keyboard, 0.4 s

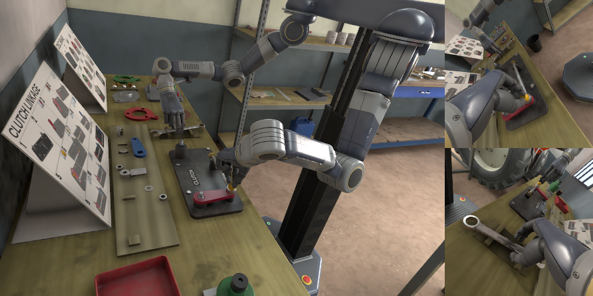R -107 508 944, 5 100 -5, 50 -7 -86, 32, tips 15 23 125, 23 70 125, 6 71 126, -10 40 66, -22 39 60. L 99 452 587, -2 100 4, 35 4 -94, 3, tips 15 -38 125, 24 -56 126, 6 -56 126, -10 -40 66, -22 -40 59. Base. Camera 527, 8 51 85, 99 -15 0

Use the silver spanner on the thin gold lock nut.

R> r16 x1 L> z5 middle 1 1 1
